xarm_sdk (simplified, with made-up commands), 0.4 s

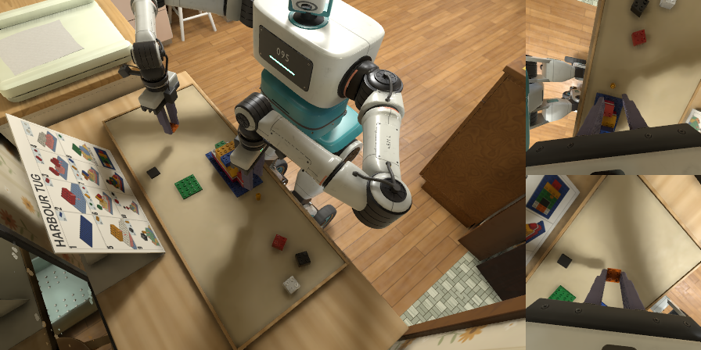R 433 -186 84, 0 0 -100, -86 -50 0, 31. L 364 144 110, 0 -1 -100, 94 33 0, 42. Base. Camera 638 489 816, -36 -40 -84, -77 64 2
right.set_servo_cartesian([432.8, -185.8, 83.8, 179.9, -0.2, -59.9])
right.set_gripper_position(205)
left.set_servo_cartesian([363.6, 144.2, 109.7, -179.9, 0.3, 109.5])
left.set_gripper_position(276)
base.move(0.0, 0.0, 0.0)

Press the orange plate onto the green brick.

right.set_servo_cartesian([390.1, -111.8, 100.7, 179.9, -0.1, -77.2])
right.set_gripper_position(4)
left.set_servo_cartesian([370.7, 230.1, 94.8, -179.8, -0.3, 126.7])
base.move(-0.1, 0.0, 0.0)
